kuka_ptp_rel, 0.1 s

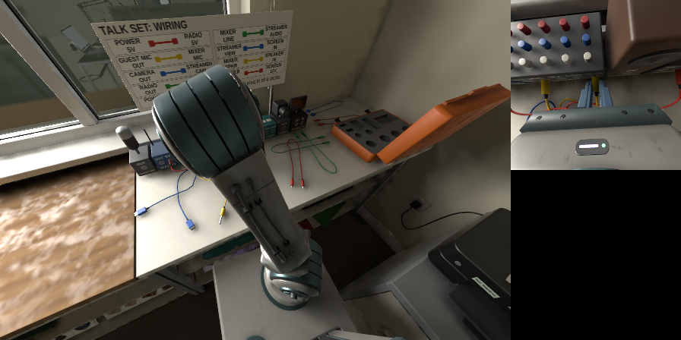R joints 123 -21 130 117 34 22 -21, 575 123 50, 49 5 -87, 11 -99 0, 12. Torso joints 318. Base. Camera -4 126 547, 62 -21 -75, -32 -95 0

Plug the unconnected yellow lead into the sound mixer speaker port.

PTP_REL {A1 0.48, A2 -0.39, A3 0.31, A4 -0.50, A5 0.31, A6 0.24, A7 -0.23}
GRIP(0.5)
